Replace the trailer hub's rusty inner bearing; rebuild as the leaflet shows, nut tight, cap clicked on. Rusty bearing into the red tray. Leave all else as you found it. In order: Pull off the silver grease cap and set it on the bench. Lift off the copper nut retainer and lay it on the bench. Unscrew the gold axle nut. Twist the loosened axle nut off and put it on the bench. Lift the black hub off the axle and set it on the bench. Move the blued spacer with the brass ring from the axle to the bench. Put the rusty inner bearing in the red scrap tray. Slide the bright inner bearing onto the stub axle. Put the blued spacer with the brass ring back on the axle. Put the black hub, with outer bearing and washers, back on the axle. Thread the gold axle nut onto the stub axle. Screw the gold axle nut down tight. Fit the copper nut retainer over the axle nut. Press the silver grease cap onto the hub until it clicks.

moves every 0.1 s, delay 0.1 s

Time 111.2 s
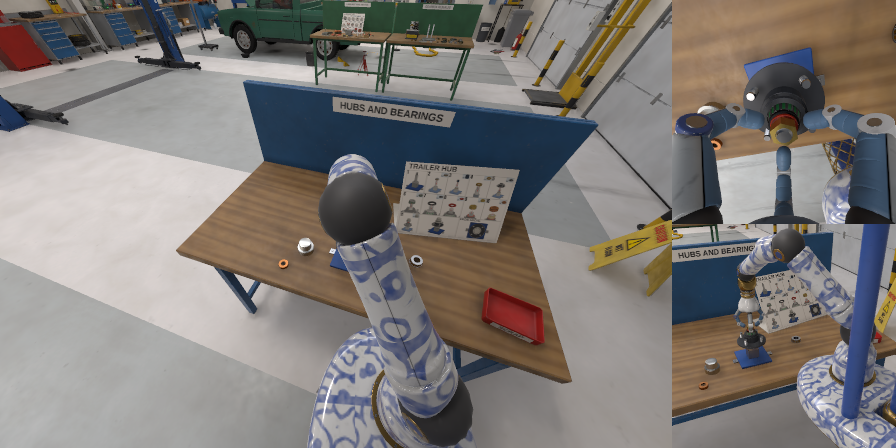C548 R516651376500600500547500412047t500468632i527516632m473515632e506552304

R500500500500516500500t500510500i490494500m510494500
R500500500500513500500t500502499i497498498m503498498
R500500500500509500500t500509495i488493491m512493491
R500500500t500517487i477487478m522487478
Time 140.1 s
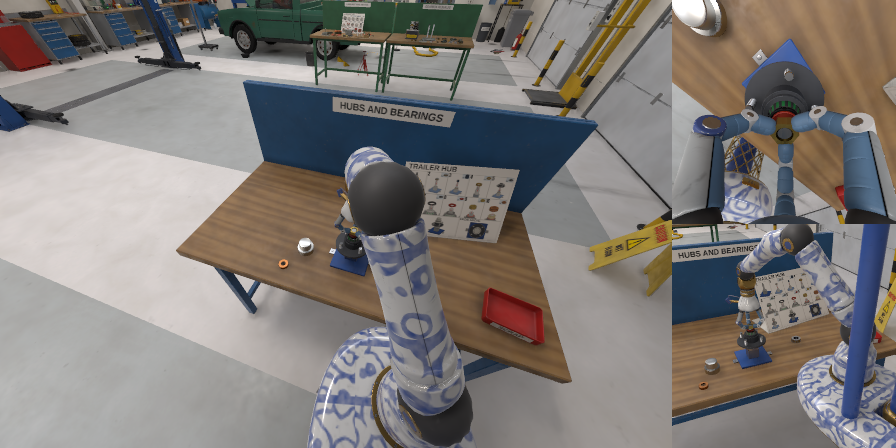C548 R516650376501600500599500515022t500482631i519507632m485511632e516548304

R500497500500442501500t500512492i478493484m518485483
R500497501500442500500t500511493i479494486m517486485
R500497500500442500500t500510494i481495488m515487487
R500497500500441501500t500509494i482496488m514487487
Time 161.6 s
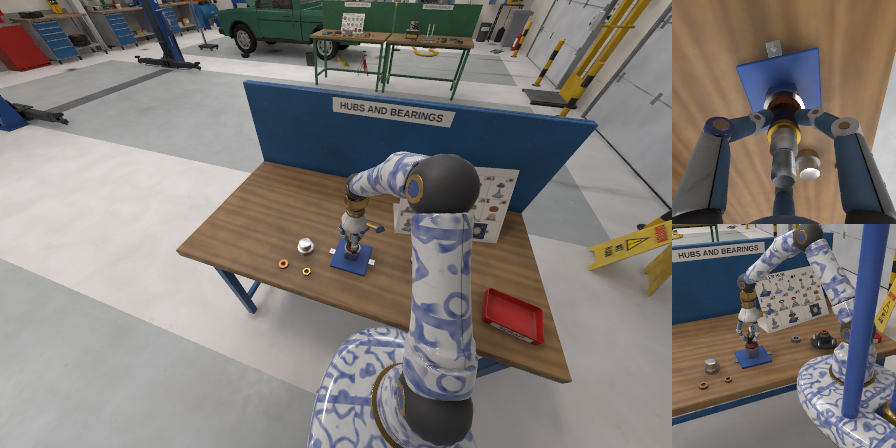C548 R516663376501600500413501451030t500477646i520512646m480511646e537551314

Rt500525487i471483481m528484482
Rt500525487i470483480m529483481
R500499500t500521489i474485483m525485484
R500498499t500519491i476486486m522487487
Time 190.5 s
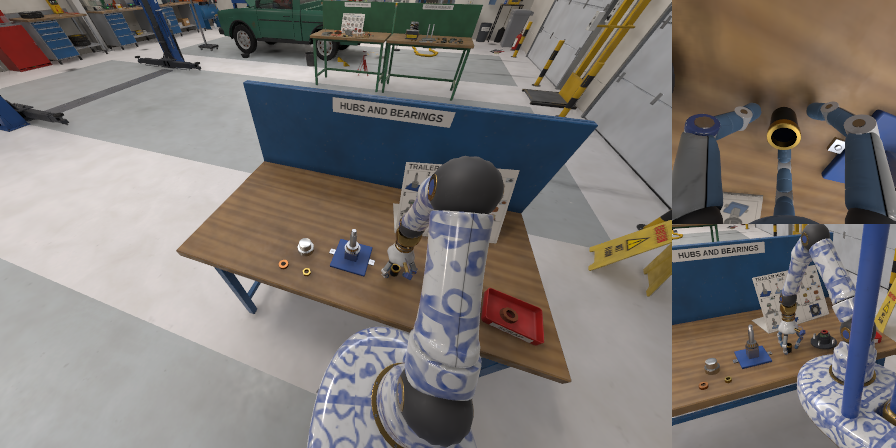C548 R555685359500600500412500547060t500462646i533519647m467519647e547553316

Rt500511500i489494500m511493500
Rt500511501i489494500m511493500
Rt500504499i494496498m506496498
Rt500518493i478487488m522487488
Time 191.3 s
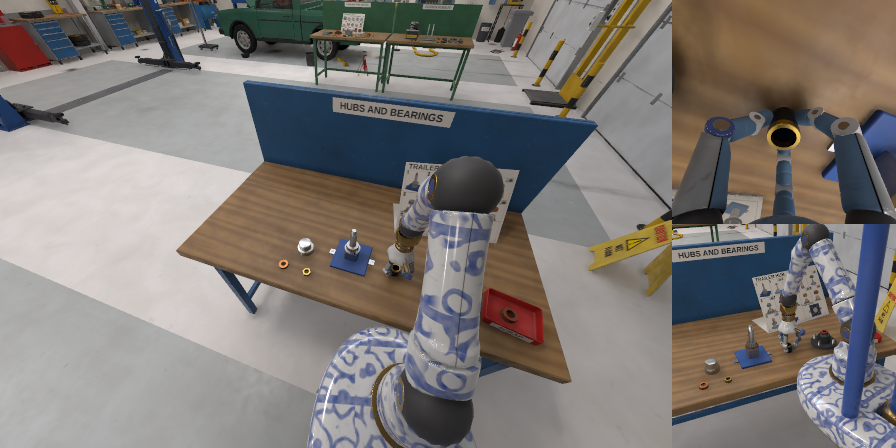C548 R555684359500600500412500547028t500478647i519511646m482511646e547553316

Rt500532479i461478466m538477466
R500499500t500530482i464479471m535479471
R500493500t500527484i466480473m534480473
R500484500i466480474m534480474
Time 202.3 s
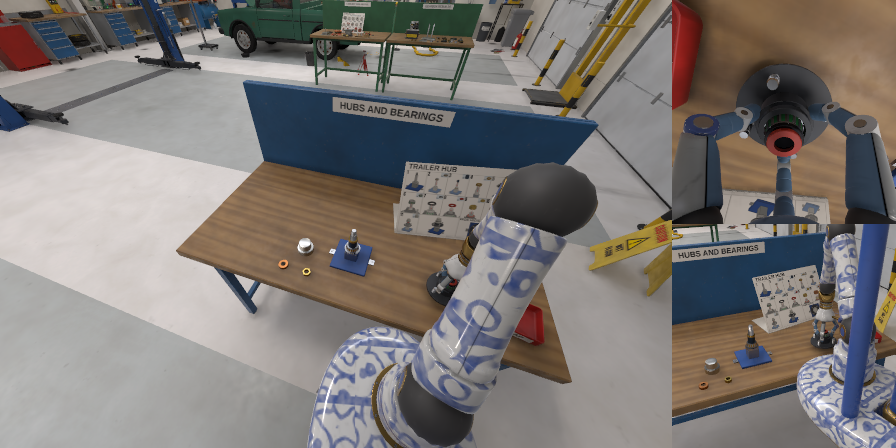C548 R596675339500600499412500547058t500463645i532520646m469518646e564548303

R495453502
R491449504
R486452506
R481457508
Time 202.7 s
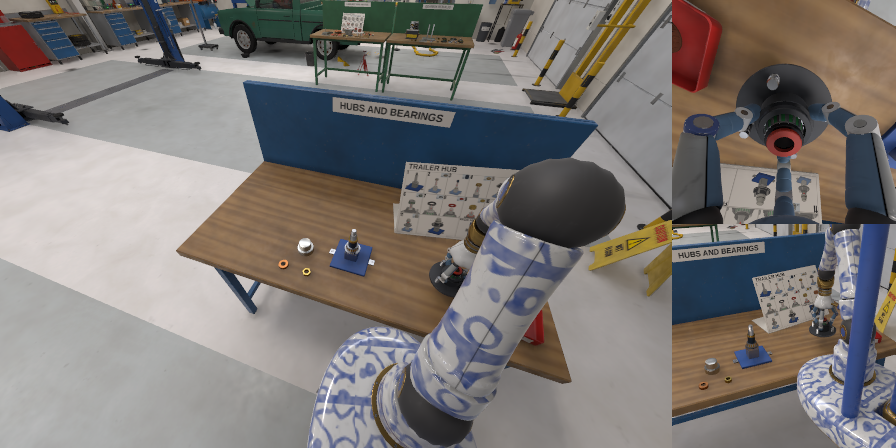C548 R593658341500600500412500547058t500463645i532520646m469518646e558541295

R476459511i454470465
R472463512
R469468514
R467472515
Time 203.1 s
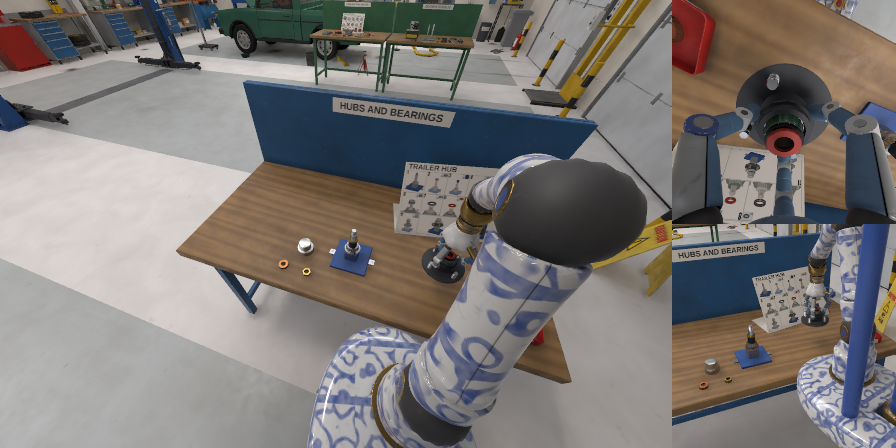C548 R583643346500600500412500547058t500463645i533519646m469518646e550536287

R465475515
R463478516
R463481516
R462483517
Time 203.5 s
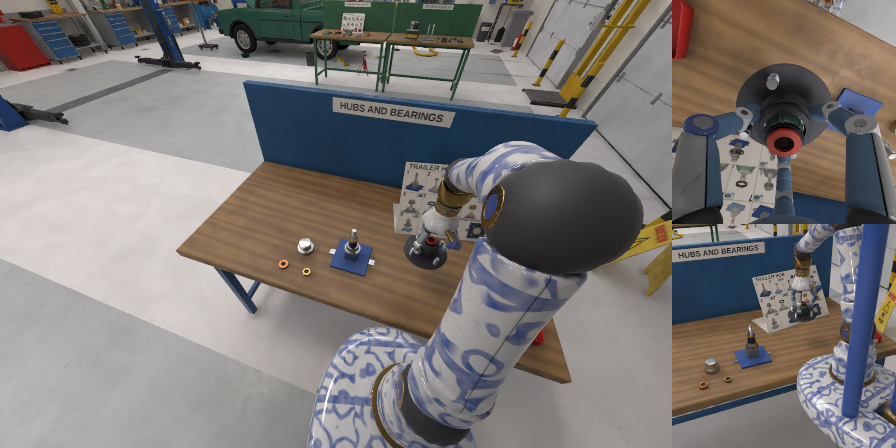C548 R570636352500600500412501547058t500463645i533519646m469518646e546535284

R462485516
R461487517
R461488517
R460489517
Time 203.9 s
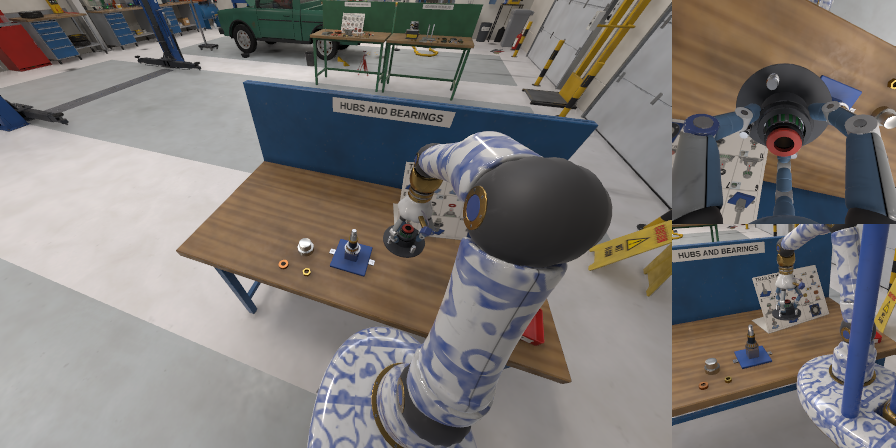C548 R554632359500600499412501547058t500463645i533519646m469518646e542535286

R460490516
R460492517
R461493517
R461493517
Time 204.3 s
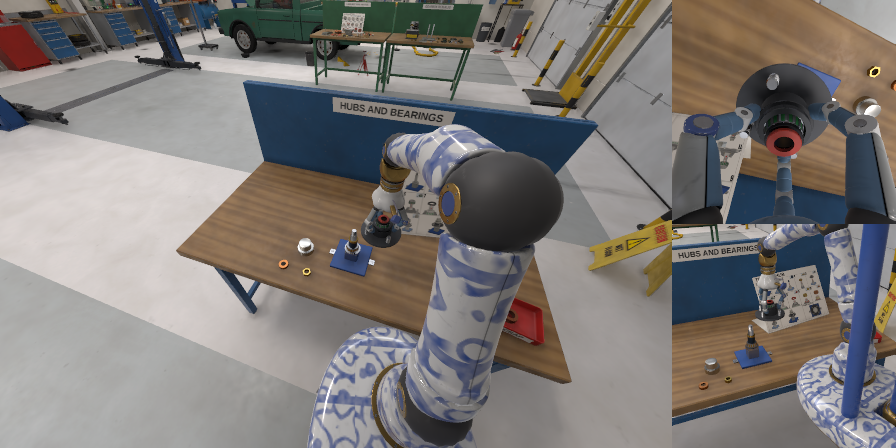C548 R534630368500600499412501547058t500463645i533519646m469518646e538537291

R463495515
R466498514
R474502511
R484504507
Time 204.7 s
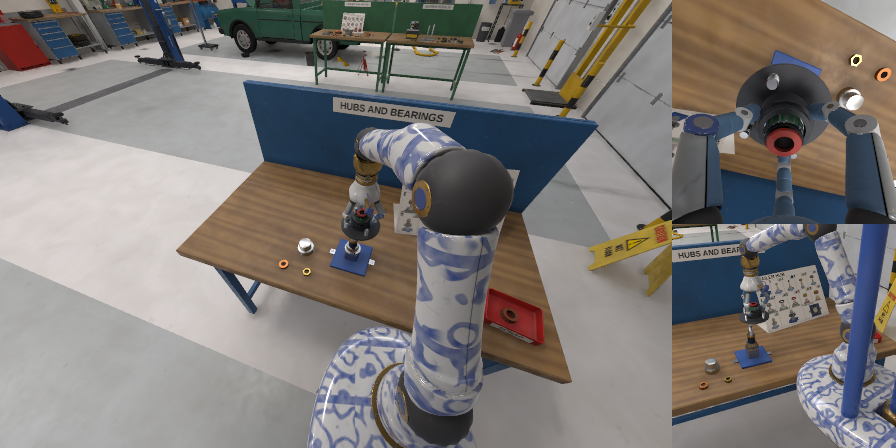C548 R519630374500600499412501547058t500463645i533519646m469518646e534541298

R493504502
R498502499
R500499499
R501497499
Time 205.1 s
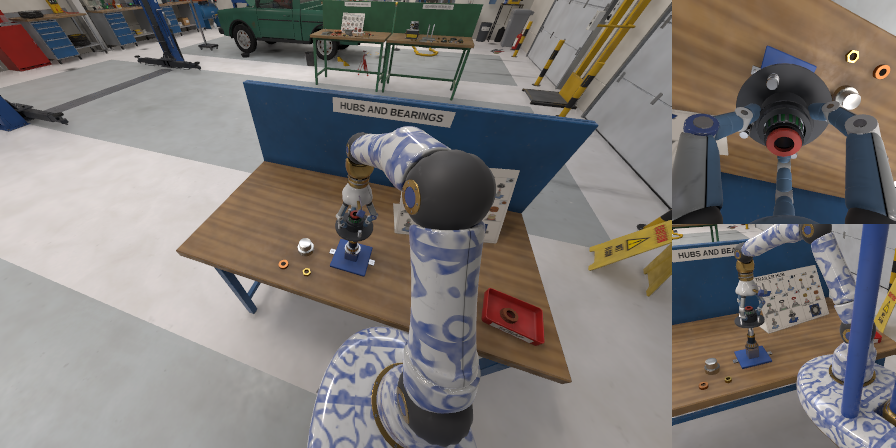C548 R516634376500600500412500547058t500463645i533519646m469518646e532542301

R501495499
hold
hold
Ri454469465m545474468
hold
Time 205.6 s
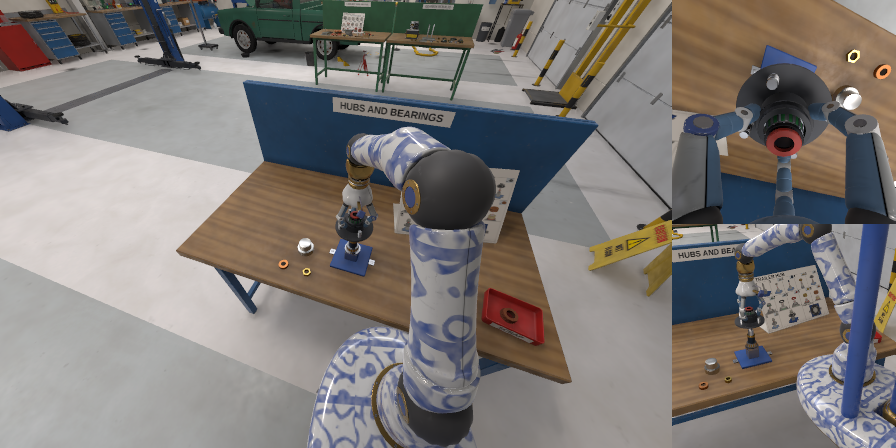C548 R516634376500600500412500547058t500463645i533519646m469518646e532543301

R501493498
hold
hold
R500495499
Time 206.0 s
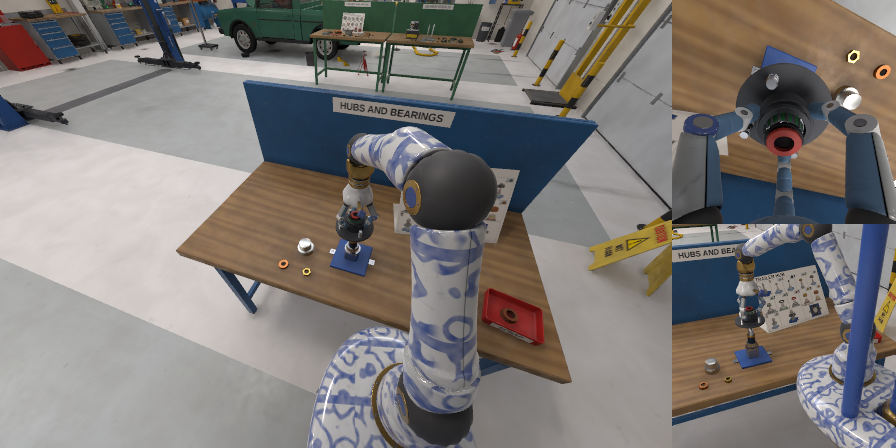C548 R516634376500600500412500547058t500463645i533518646m470518646e532542301

hold
R500496499
R500501500
R501509500
R501519500
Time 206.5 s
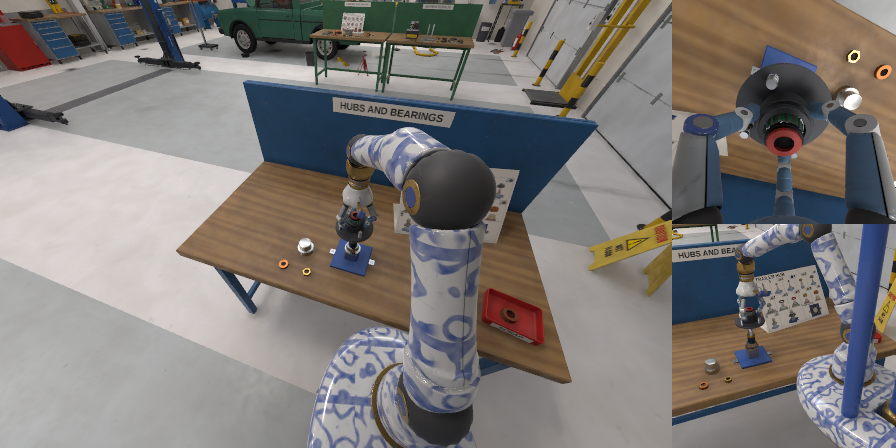C548 R516635376500600500412500547058t500463645i533518646m470518646e532543302

R501525500i452473466m545473467e494507510
R500522499e494507509
R500514499
R500507498
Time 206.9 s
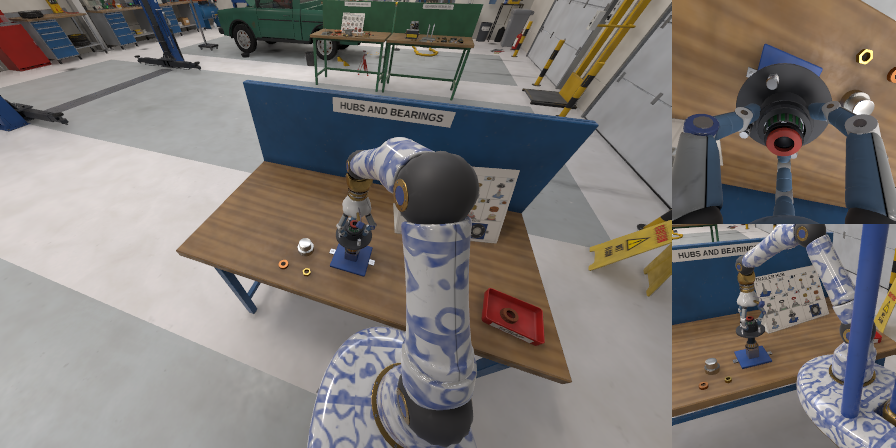C548 R516647376500600499412500547058t500463645i533519646m469518646e530545306

R500502499
hold
hold
R501494499
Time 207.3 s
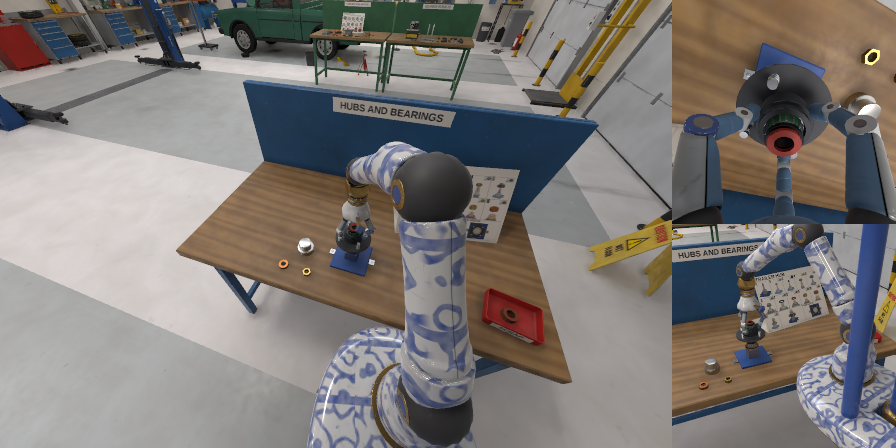C548 R516651376500600500412500547058t500463645i533520646m469518646e530547307

hold
R500495499
R500500499
R500505499
R500506499
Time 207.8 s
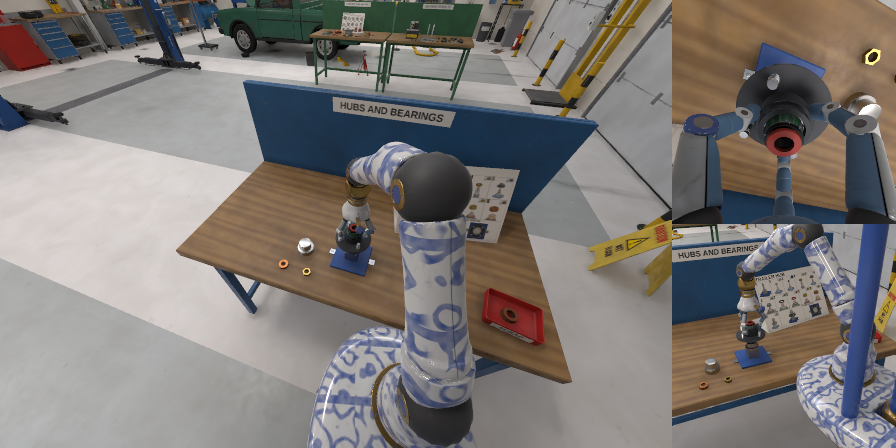C548 R516651376500600500412500547058t500463645i532520646m469518646e530547308

R500504499
R500502498
R501501499
R501498500
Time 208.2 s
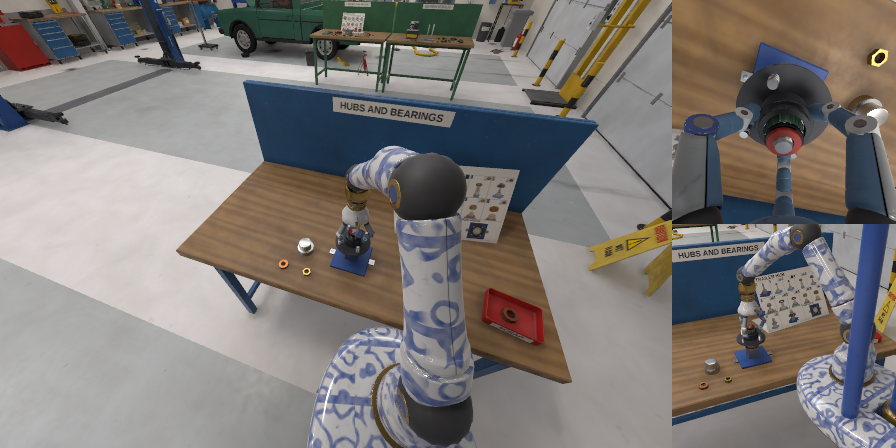C548 R516656376500600500412500547058t500463645i532520646m469518646e530548309

hold
R500494499
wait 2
R500498499
R500501499
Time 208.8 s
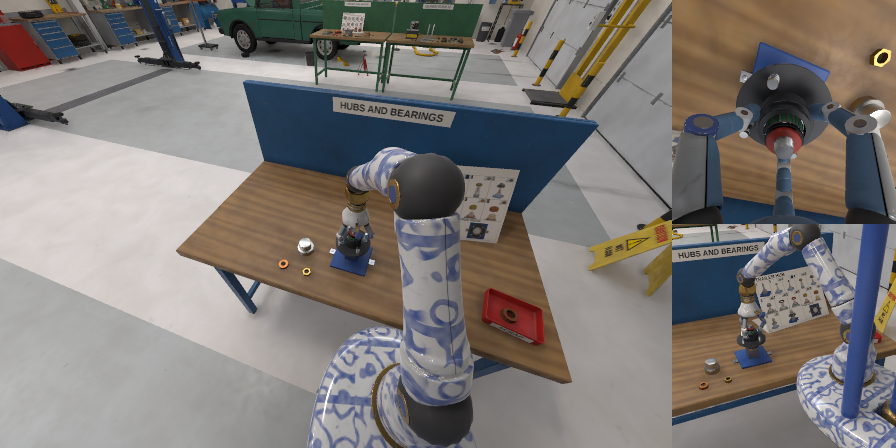C548 R516657376500600500412500547058t500463645i532520646m469518646e530549310

R500501499
R500498499
R500497499
hold
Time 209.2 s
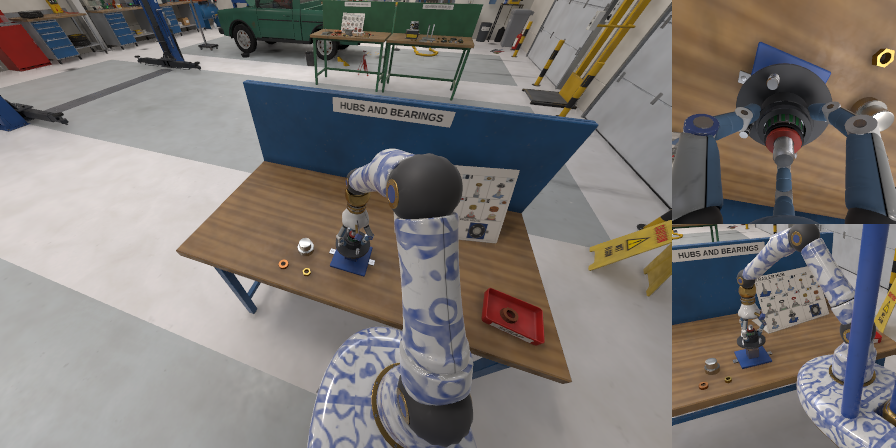C548 R516659376500600500412500547058t500463645i532520646m469517646e529549311

hold
hold
hold
R500495499
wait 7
R500501499t500530488i463478480m536480480
R500502499500499500500t500509498i488493497m512493497
Rt500499500i500500501m500500501
R500501500500499500500t500499500i501500500m499500500
R501502500500499500500t500499500i501501500m499501500
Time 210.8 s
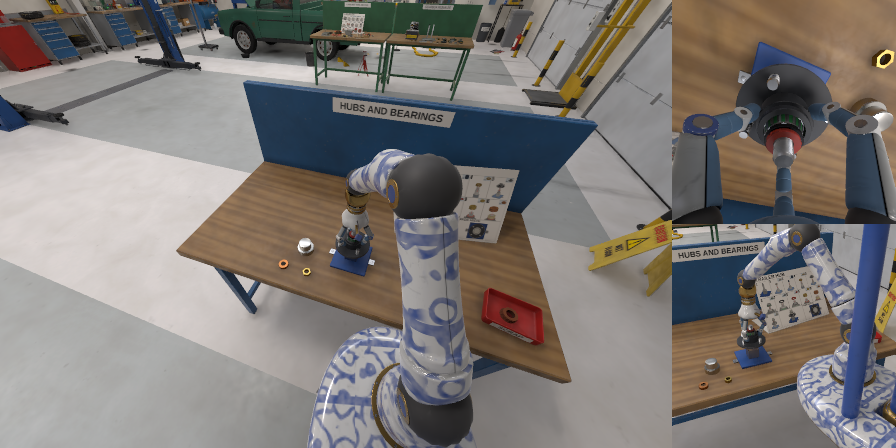C548 R516659376500600500411500546060t500462646i533520646m468518646e529549311

R501501499t500499500i502501500m499501500
R500495499t500497500i503501500m498502500
R500487499t500496500i503501500m498502500
R500478500t500498500i502501500
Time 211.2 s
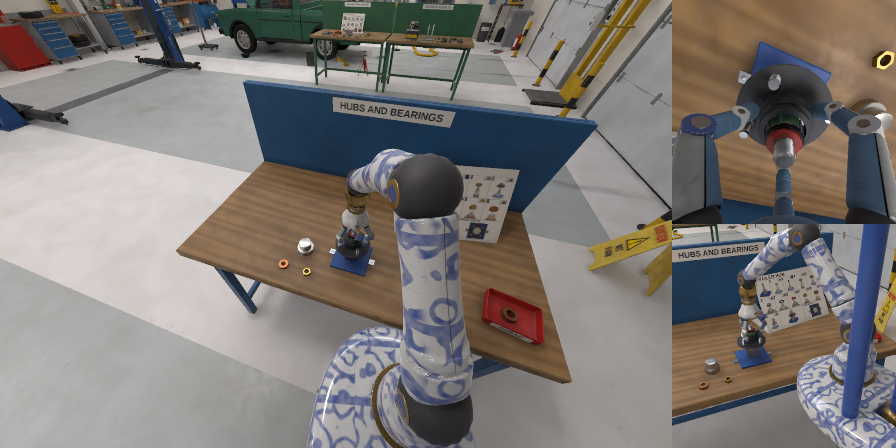C548 R516658376500600500411500546065t500460646i536522647m466519646e530549311

R500472500500501500500m497502500
R500473500
R500476500t500499501i501500500
R500480500500501500500
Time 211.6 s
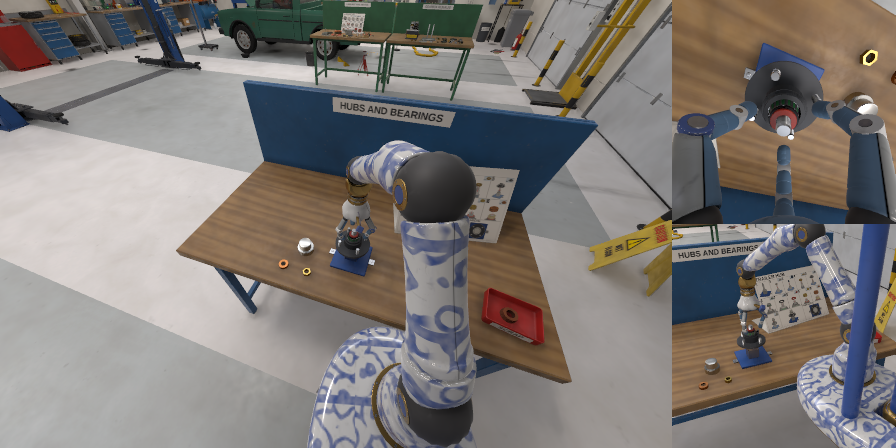C548 R516649376500600500411499546069t500457646i537522646m464521646e531546306

R500483500
R500490500
R501496500
hold
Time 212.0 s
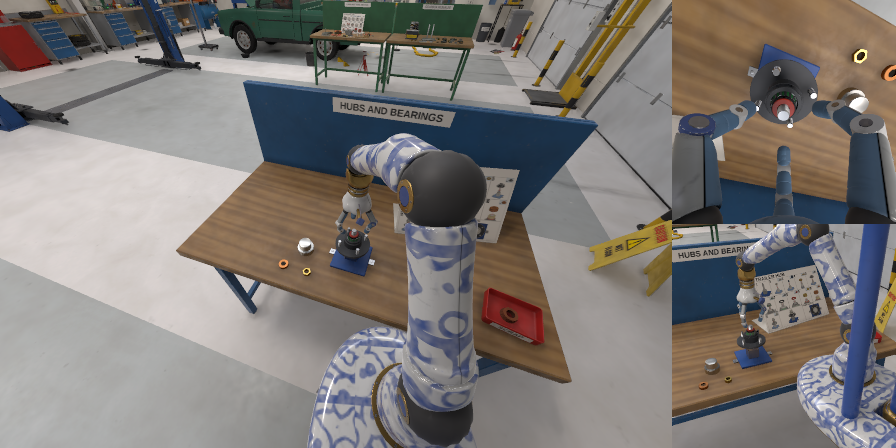C548 R516641376500600501412499547071t500456647i538522646m462521646e531544304

hold
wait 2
R499500501
hold
hold
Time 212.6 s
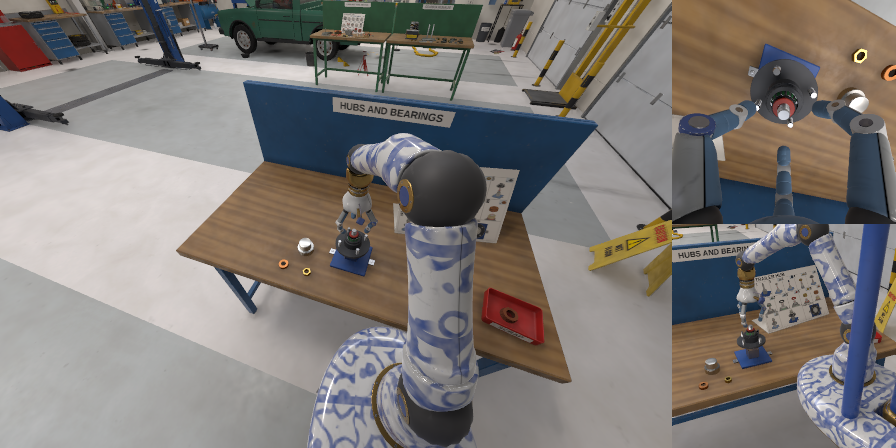C548 R516641376500600500412500547072t500456647i538522646m462521646e531544304

R500500500
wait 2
Rt500498501i502501501m498502501
Rt500489503i510505503m490506503
Rt500475503i521512503m478513503
Rt500470500i528516500m472516500
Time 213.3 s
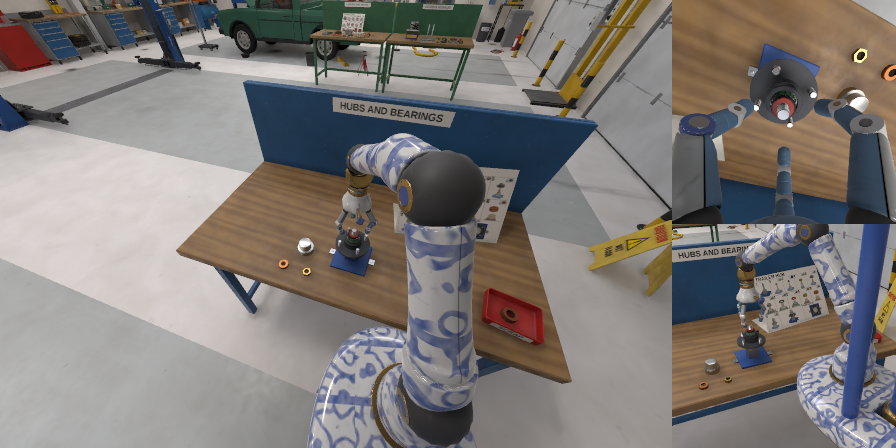C548 R516641376500600500412500547077t500453648i541524648m460523648e531544304

Rt500473497i524514497m476514497
Rt500483497
hold
Rt500497499
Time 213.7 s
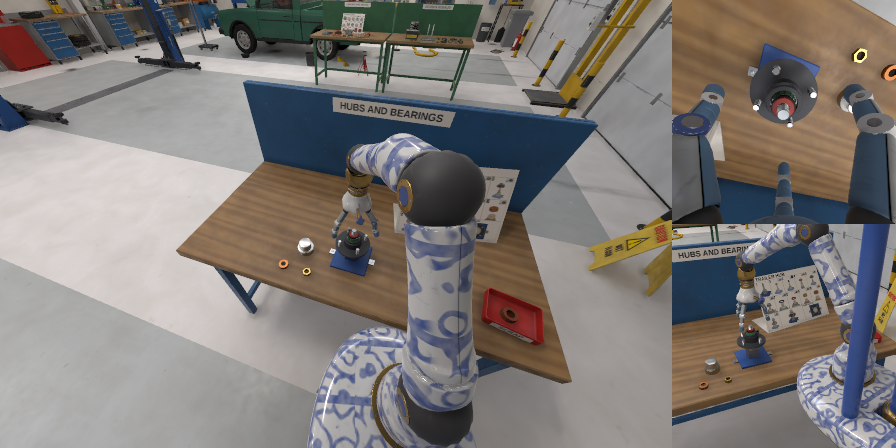C548 R516641376500600500412500547142t500419647i570540647m431540647e531544304

hold
R500495500t500507500i495497500m505497500
R498488499t500513500i490494500m510494500
R492484496t500512500i490494500m510494500
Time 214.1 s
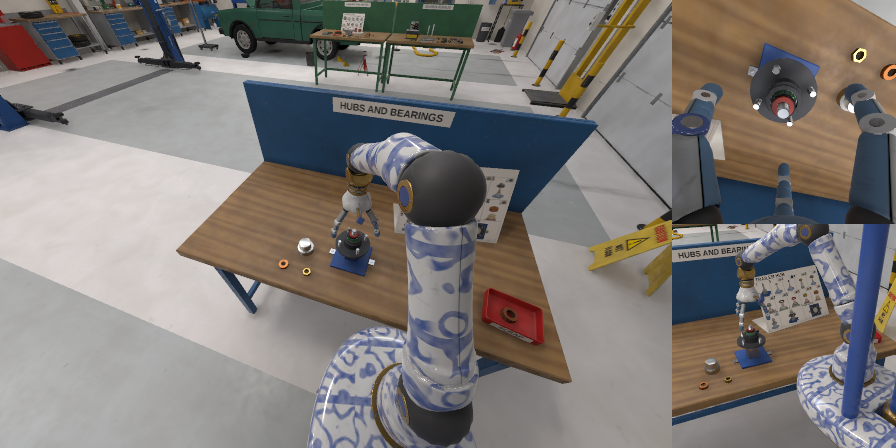C548 R516640376500600500412499547141t500421647i568539647m432539647e531544304

R483486492t500509500i490494500m510494500
R472492488t500506500i490494500m510494500
R461499484t500505500i490494500m510494500
R455507482499493500500t500505500i490494500m510494500
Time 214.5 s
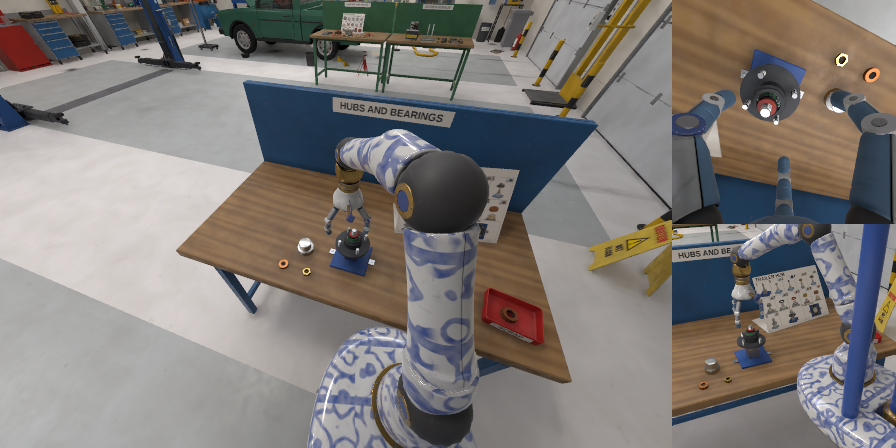C548 R507635373500600501412499547113t500434647i555532647m445531647e529542300

R454513481499481500500t500507500i490494500m510494500
R456519481500469500500t500508500i490494500m510494500
R459526483500461500500t500508499i490494499m510494499
R464534485500457500500t500508500i490494495m510494495
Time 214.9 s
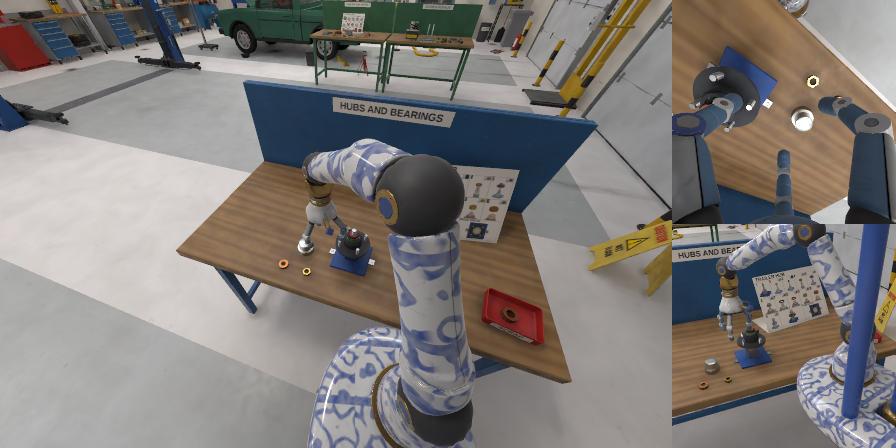C548 R487642365500600500401500516089t500442647i543525647m457525647e523543300

R470540488500456501500t500509500i490494491m511494491
R477544490500456501500t500509500i489494487m511494487
R483547492500456501500t500510498i490494490m510495490
R488549495500457501500t500511492i492496494m508496494
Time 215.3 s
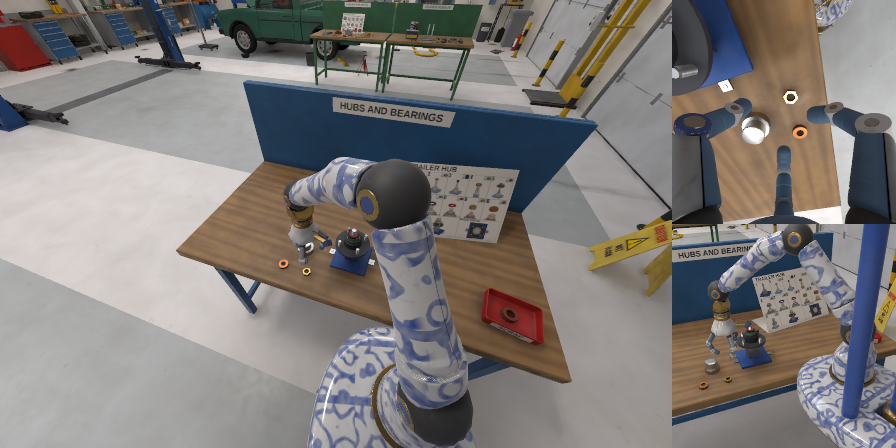C548 R475660360501600500412500452061t500452647i530517636m471517636e519549308

R493548497501459501500t500512489i497498498m503498498
R496542498501467501500t500512488i497499499m502498499
R499530499501480500500t500511493m501499500
R500520500500490500500t500510499i491495496m509495496
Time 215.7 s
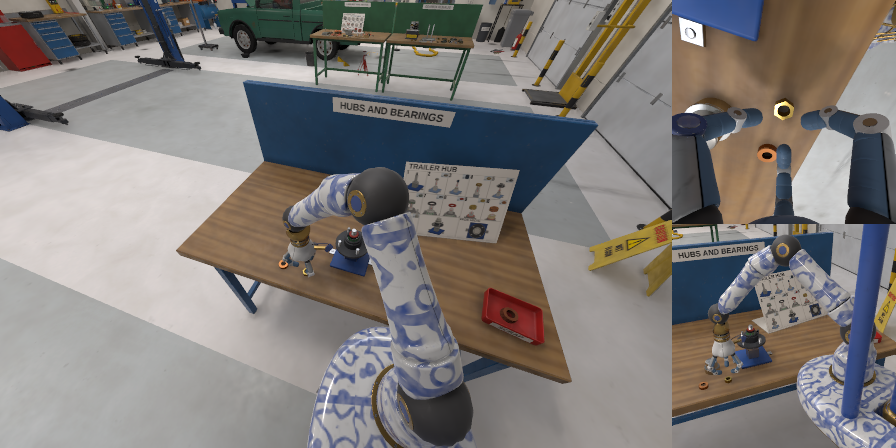C548 R472677358500600500446500416045t500466636i525514633m475514633e516559318

R501513500t500495504i499499500m501500500
R501507500t500497500
Rt500499497
Rt500504496
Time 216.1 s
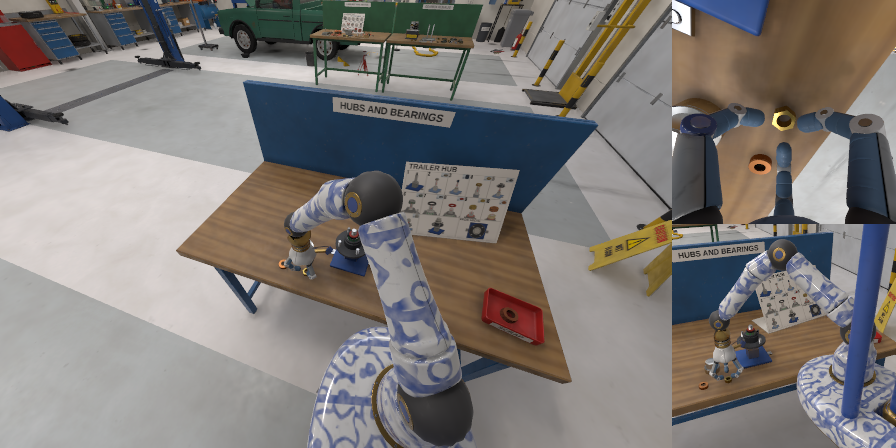C548 R472683358500600499454500411039t500468636i522513632m478513632e515563321

R500500500
hold
Rt500502500
R501500500t500501500
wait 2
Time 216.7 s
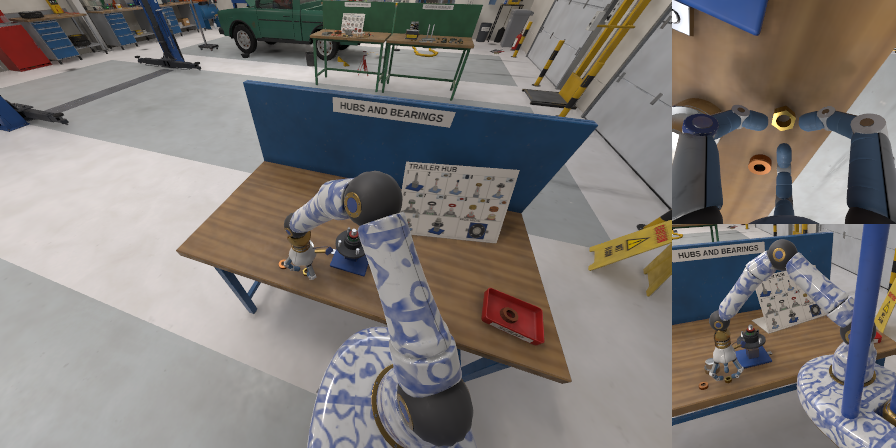C548 R472684358500600500454500411038t500472632i523513632m477513632e515563321

R500505501500486500500
R501511501500473500500
R501512500500478500500e501507506
R501509500501489500500
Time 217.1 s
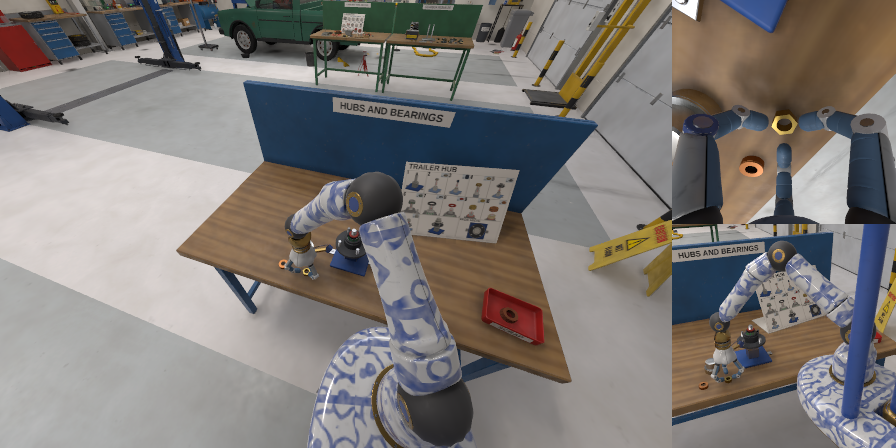C548 R472685359500600500467500406038t500473632i523513632m477513632e516565323

R500506499
R500504500
hold
hold
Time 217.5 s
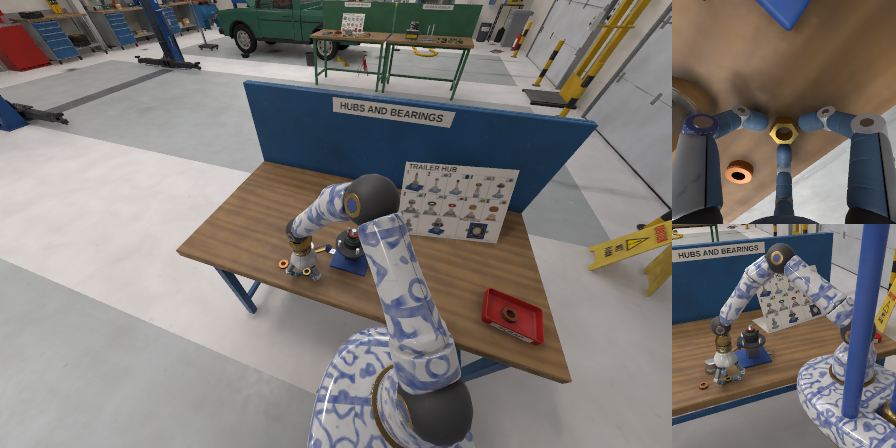C548 R473689358500600500482500402038t500473632i523513632m477514632e515566324

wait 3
Rt500506500i496498500m504497500
Rt500510500m508495500
Rt500505500i496498500m504498500
Rt500503500i496498500m504498500
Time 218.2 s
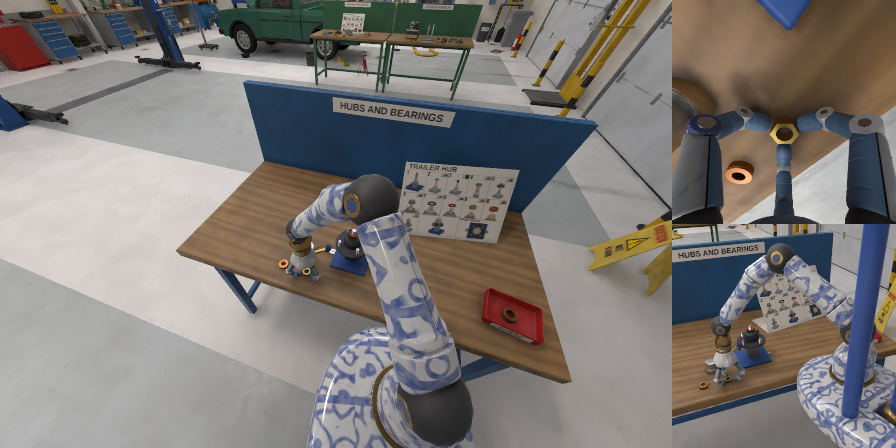C548 R472689359500600500482500402031t500478633i521512632m480512633e515567324

Rt500497500i496498500m501500500
Ri498499500
Rt500507495i488493492m513493492
Rt500518488i478487480m524486479
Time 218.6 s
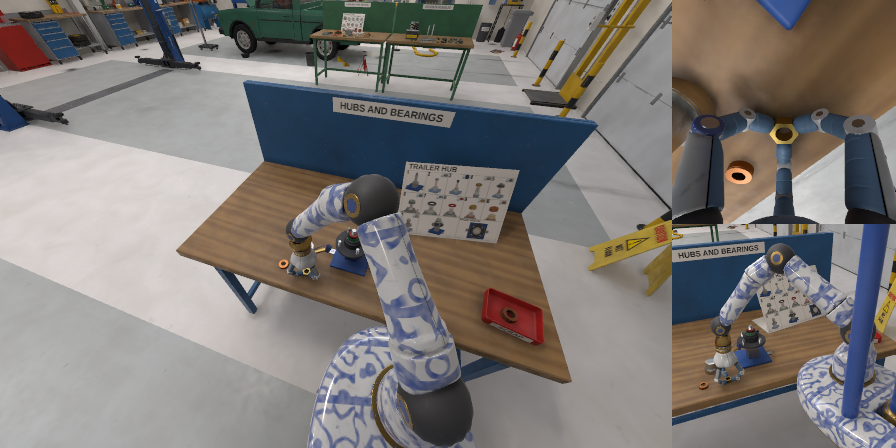C548 R472689359500600500482500402026t500478633i518510633m482510633e515566324

Rt500524481i472484469m529483468
Rt500523483i472484471m528484470
Ri472484472
R500499500t500522484i473484473m528484472
R500494500t500520485i474485475m527484474
